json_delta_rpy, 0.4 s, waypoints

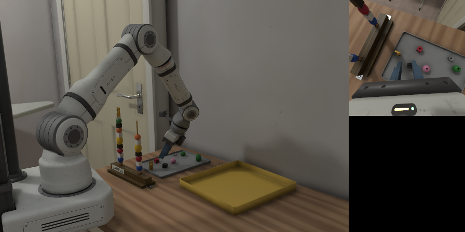R 513 277 67, -33 38 -87, 77 64 -1, 27. Base. Camera -159 -1109 614, 45 86 -24, 88 -47 -3

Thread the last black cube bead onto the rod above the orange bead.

{"arm": {"position": {"x": 4.0, "y": 6.1, "z": -42.4}, "rotation": {"roll": 0.5, "pitch": 0.1, "yaw": -0.2}}}
